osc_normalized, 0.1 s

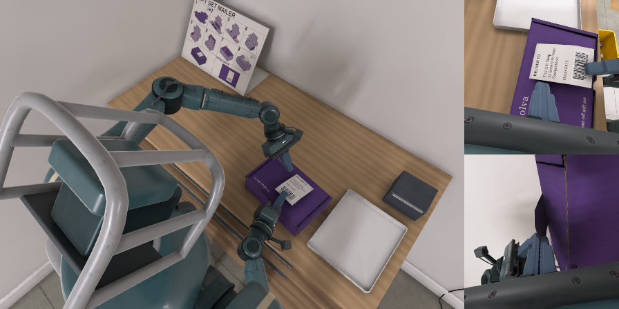R 442 -59 951, 98 16 -10, -9 -1 -100, 0. L 532 -12 965, -7 -58 -81, -99 14 -1, 0. Base. Camera 46 -220 1811, 39 38 -84, 68 -74 -2

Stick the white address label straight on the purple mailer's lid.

[-0.003, 0.000, -0.027, 0.000, 0.000, 0.000, 1.00, -0.011, -0.079, -0.032, 0.000, 0.000, 0.000, 1.00, 0.000, 0.000, 0.000]
